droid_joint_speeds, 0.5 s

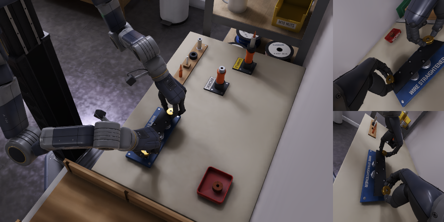R joints 28 27 -44 93 47 -87 -44, 463 -67 907, 0 0 -100, 35 94 0, 20, tips 9 29 123, 25 63 125, 6 64 125, -10 40 61, -21 40 55. L joints 50 15 -74 113 2 -82 21, 444 107 906, 0 0 -100, -99 14 0, 20, tips 16 -28 124, 23 -63 126, 5 -63 125, -10 -40 62, -21 -39 56. Torso joints 636. Base. Camera 835 -479 1833, -35 50 -80, 83 55 -2

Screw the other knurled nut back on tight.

[-0.33, -0.41, -0.02, 0.42, -1.51, 0.15, 1.96, 0.99, 0.009, 0.008, -0.007, 0.000, -0.002, 0.000, 0.000, -0.004, -0.003, 0.000, 0.001, -0.006, -0.001, 0.000, -0.005, 0.19, 0.47, 0.02, -0.27, 1.36, 0.16, -1.38, 0.97, -0.003, -0.001, -0.001, 0.000, 0.002, -0.001, 0.000, 0.000, 0.000, 0.000, -0.001, -0.006, -0.002, -0.003, -0.007, 0.001, 0.000, 0.000, 0.000]
